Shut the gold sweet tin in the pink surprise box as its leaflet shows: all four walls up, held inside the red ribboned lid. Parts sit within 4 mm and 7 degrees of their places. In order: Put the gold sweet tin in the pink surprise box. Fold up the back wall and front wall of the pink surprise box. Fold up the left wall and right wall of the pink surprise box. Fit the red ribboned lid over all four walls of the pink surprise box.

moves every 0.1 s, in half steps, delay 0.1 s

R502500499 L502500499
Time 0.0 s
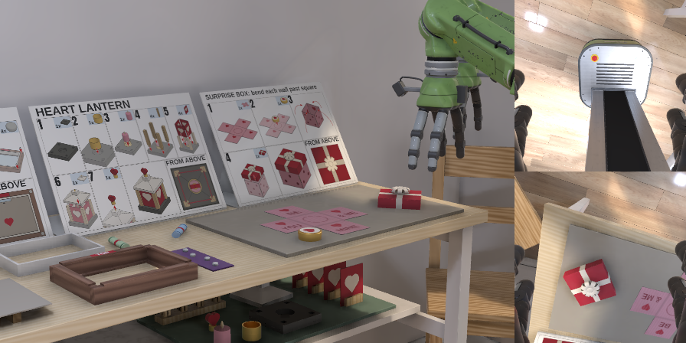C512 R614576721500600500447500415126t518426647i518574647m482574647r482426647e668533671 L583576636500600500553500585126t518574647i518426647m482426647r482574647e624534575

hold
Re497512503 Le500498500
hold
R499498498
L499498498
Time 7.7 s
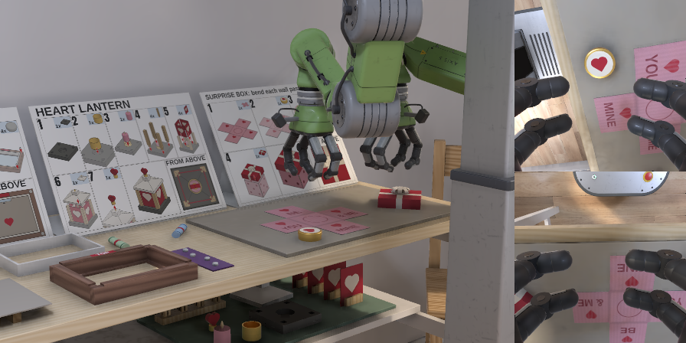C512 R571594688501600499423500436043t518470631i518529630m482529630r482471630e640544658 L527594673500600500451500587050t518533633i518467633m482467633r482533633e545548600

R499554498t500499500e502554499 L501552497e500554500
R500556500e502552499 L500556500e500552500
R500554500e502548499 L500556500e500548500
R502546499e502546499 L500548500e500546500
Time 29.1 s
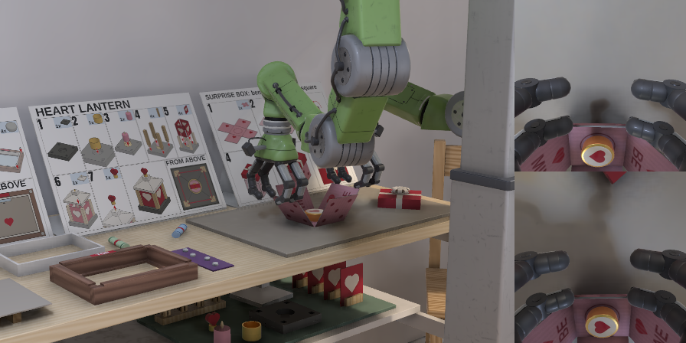C512 R555610728501600502564501423046t518469631i518531630m482531630r482469630e610560676 L511610692498600499436499577046t519531631i518469631m482469630r482531630e537565622

R478490478 L525488517
R480494479498500501500 L525492517499500498500
R480496479495500504500 L522496516502500495500
R480502479489500512500 L522502516511500488500
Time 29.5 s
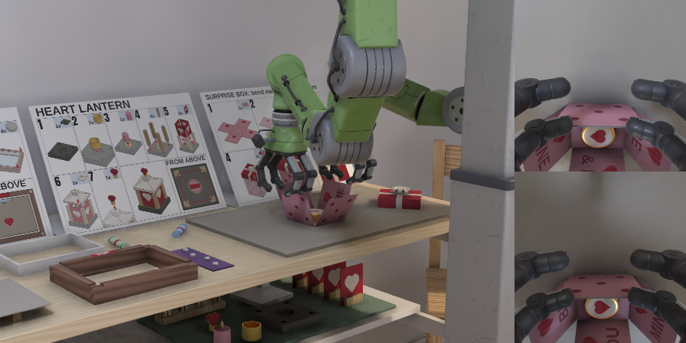C512 R550607724501600501564500423046t518469631i518531630m482531630r482469630e609558676 L516607696499600499436500577046t519531631i518469631m482469630r482531630e537565625

R478506480484500520500 L524508515516500480500m500499501r500501501
R478510480479500526500m500499500r500501500 L525510517523500473500m500501500
R478512480478500529500m500498499 L525514517524500473500r500499500
R481514481481500524500 L528516520521500476500
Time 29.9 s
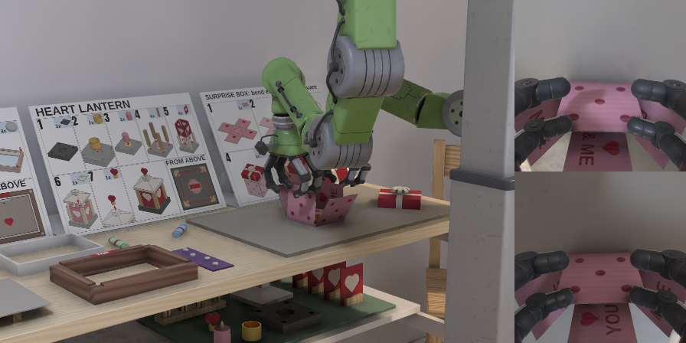C512 R545609720488599490564500423046t518469631i518531630m482533631r482468631e610560676 L521608700512599510436500577046t519531631i518469631m482468631r482532631e537567624

R484512484487500517500 L529516522516500480500
R490508489493502511500 L529516522511500488500
R496502493496502506500 L525514519
R501500497499500503500 L519510512
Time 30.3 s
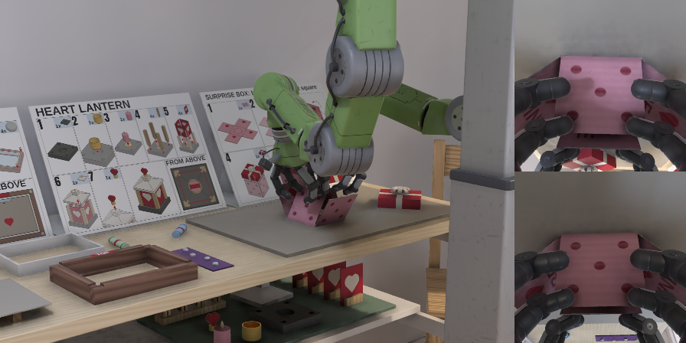C512 R541611717475595480563500423046t518469631i518531630m482531631r482469631e611563676 L527612705526594521437501577046t519531631i518469631m482469631r482531631e537569622

L511506507
R499500498 L499498498
R497500497498500501500 L490490489
R496500493 L481486481
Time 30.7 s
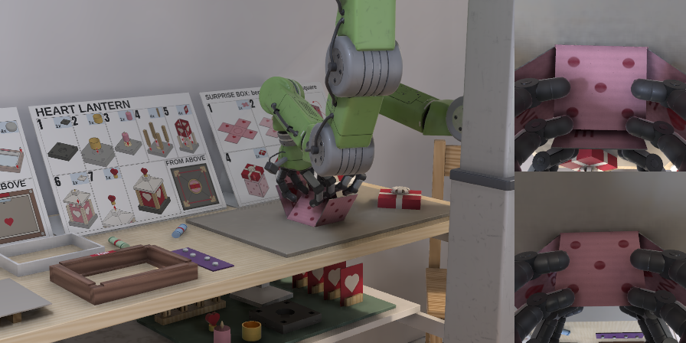C512 R541611716474594479563500423046t518469631i518531630m482531631r482469631e611563676 L529613707526594521437500577046t519531631i518469631m482469631r482531631e537569622

R492502490 L478488478
R486508484 L482492485499500503500
R481512481 L492496490
R484510484 L499496496
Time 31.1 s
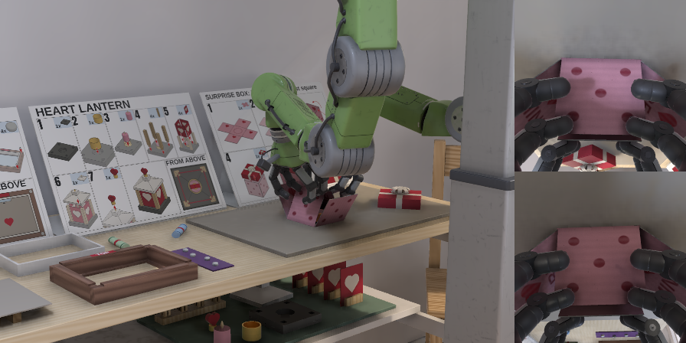C512 R539612715474594478563500423046t518469631i518531630m482531631r482469631e611563676 L526611704526594522436500577046t519531631i518469631m482469631r482531631e537569620

R490506491 L499498498498500501500
R500500500501500502500 L497496497497500503500
R511492507 L493496492494500508500
R522486516502500499500 L487494487490500514500
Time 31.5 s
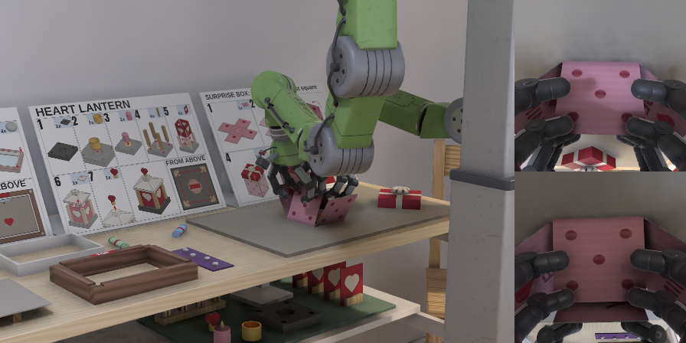C512 R536614713474594478563500423046t518469631i518531630m482531631r482469631e610564675 L524611703525595520436500577046t519531631i518469631m482469631r482531631e537569621

R531482523504500494500 L483494482485500518500
R540484531518500479500 L478494478479500524500
R546486535530500464500 L473496476474500530500
R543494534531500462500 L471502476479500524500
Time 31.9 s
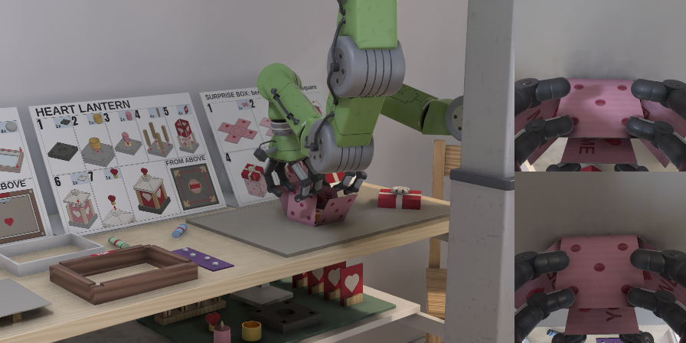C512 R543611718479597484563501423046t518469631i518531630m482531631r482469631e611562676 L520610699512599510436500577046t519531631i518469631m482469631r482531631e537567623

R540504531525500468500 L473508476486500515500
R532512527515500482500 L474514475492500509500
R529516522 L475514477
R531514523501500497500 L475514477
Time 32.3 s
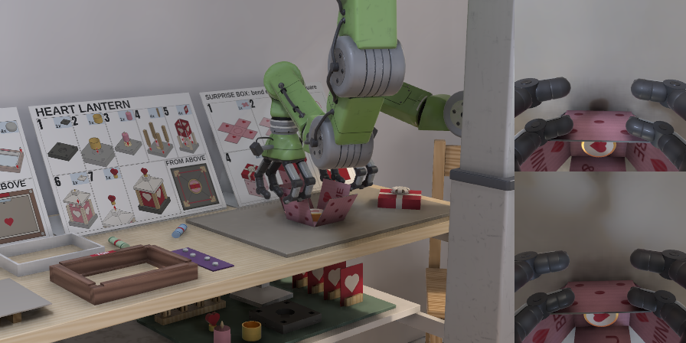C512 R551611725500600500563500423046t518469631i518531630m482531631r482469631e610560675 L514611695499600499436500577046t519531631i518469631m482469631r482531631e537566624

R531510523 L473510476
R520506514 L482506483
R508502504
hold
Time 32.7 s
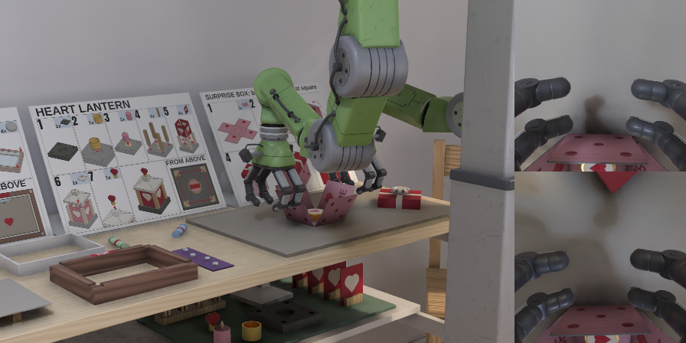C512 R557614730501600501563500423046t518469631i518531630m482531631r482469631e611561676 L508614690499600499436500577046t519531631i518469631m482469631r482531631e537567621

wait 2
Rr500499500 L501498497
Rt500491505i500509506m500509506r500491505
Rt500469509i500532511m500533511r500467511
Rt500445503i500557505m500557505r500443504
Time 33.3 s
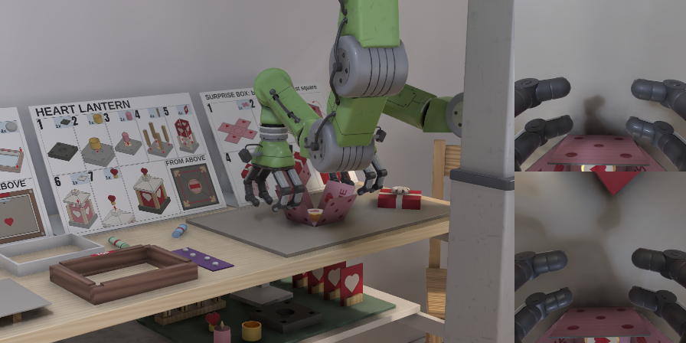C512 R557614730501600501563500423049t518467632i518533632m482532632r482467632e611561676 L508614690498600498436500577046t519531631i518469631m482469631r482531631e537567621

Rt500444493i500560493m500560493r500440493
Rt500462489i500540489m500539489r500461489
Rt500481490i500520489m500520489r500480489
hold
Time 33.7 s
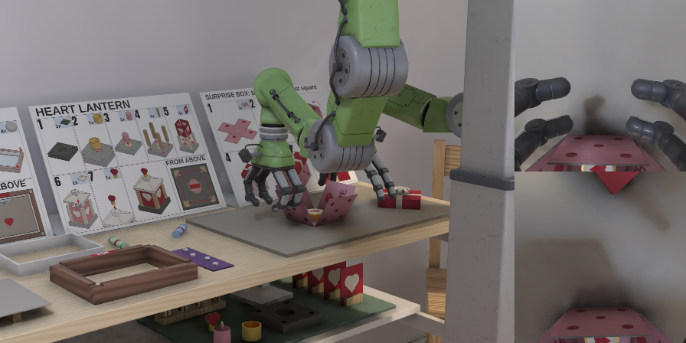C512 R557614730501600501563500423126t518404630i518598632m482597632r482403632e611561676 L508614690498600498436500577046t519531631i518469631m482469631r482531631e537567621

hold
Lr500501500
Lt500509505i500491506m500491506r500509506
Lt500532509i500467511m500467511r500533511
Lt500552503i500443504m500443504r500557504
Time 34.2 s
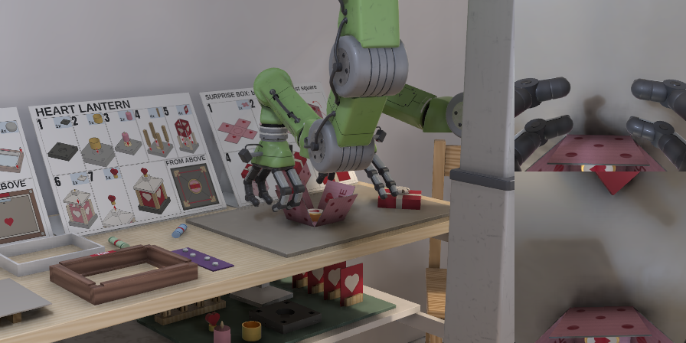C512 R557614730501600501563500423126t518400627i518602629m482602629r482399629e611561676 L508614690498600498436500577049t519533632i518468632m482468632r482533632e537567621

Lt500557493i500441493m500440493r500559493
Lt500539489i500461489m500461489
Lt500520490i500480489m500480489r500520489
Lt500507495i500492495
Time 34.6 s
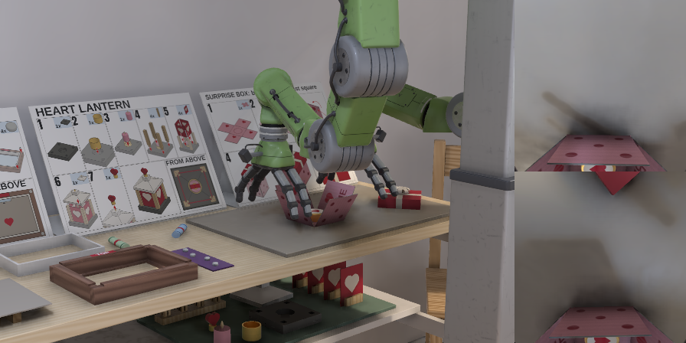C512 R557614730501600501563500423126t518400627i518602629m482602629r482399629e611561676 L508614690498600498436500577126t519594632i518405634m482405634r482595634e537567621

hold
R501498497 L503498497502498499500
R496496493 L509496490506488498500
R490492489 L518494483512476498500
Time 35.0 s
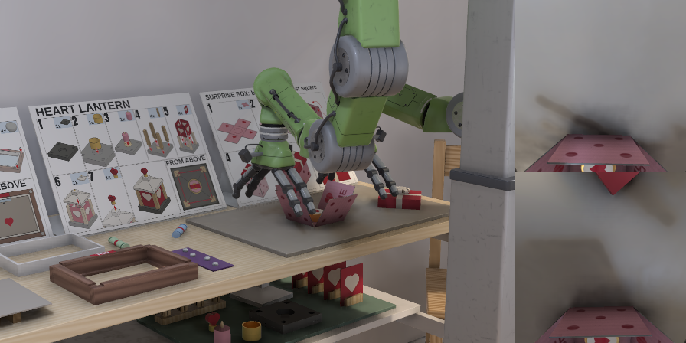C512 R557614730501600501563500423126t518400627i518602629m482602629r482399629e611561675 L509614690499600499436500577126t519600627i518397628m482398629r482601630e537567620

R485490486 L524492477516466497500
R484490484 L530492475518460496500
R481490481499500503500 L531492474520458495500
R478490480 L534492476521456495500
